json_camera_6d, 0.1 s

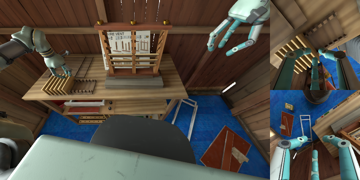R 331 -162 344, 1 61 79, -44 -71 55, 49, tips 0 -33 147, 28 16 147, -28 16 147. L -466 -106 612, 0 57 82, 100 5 -4, 25, tips 0 20 147, 18 -11 146, -18 -11 147. Base. Camera 561, 0 -61 -80
{"right": {"position": [0.331, -0.162, 0.344], "rotation": [-0.899, 0.351, -0.263, -0.438, -0.711, 0.550], "gripper": 0.049, "thumb": [0.000, -0.033, 0.147], "index": [0.028, 0.016, 0.147], "middle": [-0.028, 0.016, 0.147]}, "left": {"position": [-0.466, -0.106, 0.612], "rotation": [0.060, -0.818, 0.573, 0.998, 0.048, -0.035], "gripper": 0.025, "thumb": [0.000, 0.020, 0.147], "index": [0.018, -0.011, 0.146], "middle": [-0.018, -0.011, 0.147]}, "base": [0.000, 0.000, 0.000]}

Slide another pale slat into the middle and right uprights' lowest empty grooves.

{"right": {"position": [0.331, -0.162, 0.344], "rotation": [-0.899, 0.350, -0.264, -0.438, -0.711, 0.549], "gripper": 0.049, "thumb": [0.000, -0.033, 0.147], "index": [0.029, 0.015, 0.147], "middle": [-0.028, 0.015, 0.147]}, "left": {"position": [-0.501, -0.088, 0.629], "rotation": [-0.024, -0.796, 0.605, 1.000, -0.016, 0.019], "gripper": 0.026, "thumb": [0.000, 0.020, 0.147], "index": [0.017, -0.011, 0.147], "middle": [-0.018, -0.011, 0.147]}, "base": [0.000, 0.000, 0.000]}
